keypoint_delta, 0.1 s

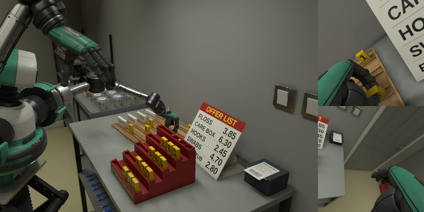R -174 161 621, 0 100 0, 99 0 -11, 96, tips 15 -12 123, 21 106 124, 4 106 125, -13 107 122, -28 104 102. L 59 605 1270, 0 100 1, -83 0 -56, 12, tips 15 -30 125, 24 -57 126, 6 -57 126, -10 -40 66, -21 -39 60. Base. Camera 660, 0 34 94, 100 1 0

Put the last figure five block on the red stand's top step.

R500500500 L500499500510501506491501494t502482495i499505498m499508497r500500497l501500497 B500500500
